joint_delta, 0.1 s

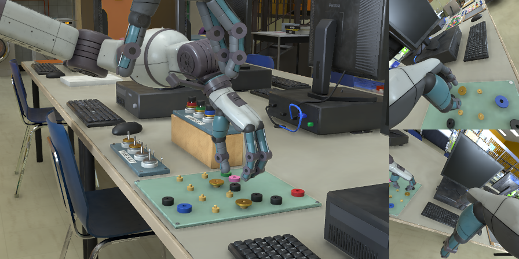R joints 83 90 -39 129 75 -72 41, 585 -420 342, 0 0 -100, 100 0 0, 119, tips 21 -14 152, 30 130 154, 6 130 155. L joints 93 26 -74 94 58 -59 15, 768 -87 80, -1 0 -100, -65 76 1, 39, tips 21 -28 153, 33 -88 155, 9 -88 155. Torso joints 405. Base. Camera 460 -1159 428, 19 95 -23, 98 -20 1

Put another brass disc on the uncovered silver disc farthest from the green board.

R500500500501500501501500 L491473494467481515497500t500500500i500500500m500500500 B500500500
